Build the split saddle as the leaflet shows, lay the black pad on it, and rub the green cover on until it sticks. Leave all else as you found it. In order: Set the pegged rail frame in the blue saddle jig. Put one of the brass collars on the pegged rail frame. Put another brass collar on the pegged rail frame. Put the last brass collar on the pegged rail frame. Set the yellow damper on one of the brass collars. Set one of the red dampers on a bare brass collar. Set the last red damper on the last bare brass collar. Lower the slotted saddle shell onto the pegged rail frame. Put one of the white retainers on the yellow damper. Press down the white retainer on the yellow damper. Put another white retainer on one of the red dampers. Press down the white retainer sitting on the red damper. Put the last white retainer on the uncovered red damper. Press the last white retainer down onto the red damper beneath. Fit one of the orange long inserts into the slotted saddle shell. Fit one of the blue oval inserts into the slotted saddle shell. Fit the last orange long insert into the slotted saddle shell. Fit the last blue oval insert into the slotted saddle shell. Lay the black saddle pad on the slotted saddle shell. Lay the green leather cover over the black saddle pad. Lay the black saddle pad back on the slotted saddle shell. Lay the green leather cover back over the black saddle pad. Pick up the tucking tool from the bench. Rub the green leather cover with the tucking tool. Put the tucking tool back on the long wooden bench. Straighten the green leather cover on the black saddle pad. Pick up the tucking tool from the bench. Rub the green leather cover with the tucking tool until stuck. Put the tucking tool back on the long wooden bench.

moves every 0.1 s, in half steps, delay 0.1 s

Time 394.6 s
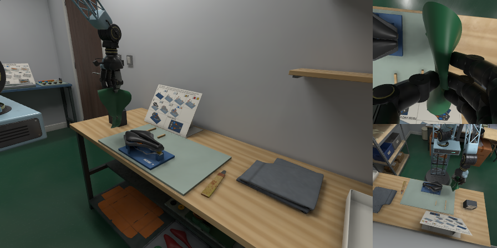C521 R407553508500600499422501563000t500496671i530527678m500519676r470526678e366409430

hold
hold
hold
hold
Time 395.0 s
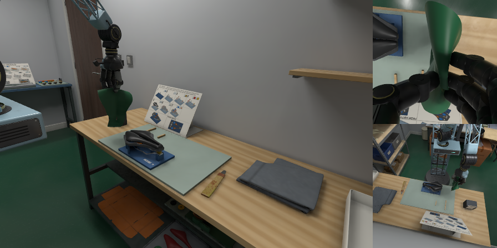C521 R407553508500600499422501563000t500496671i530527678m500519676r470526678e366409430

hold
hold
hold
hold
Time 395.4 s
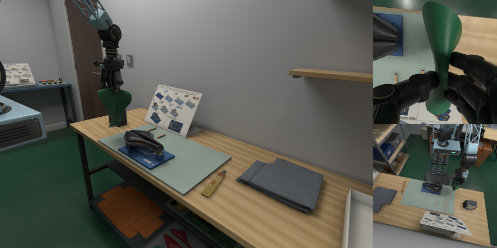C521 R407553508500600499422501563000t500496671i530527678m500519676r470526678e366409431

hold
hold
hold
hold
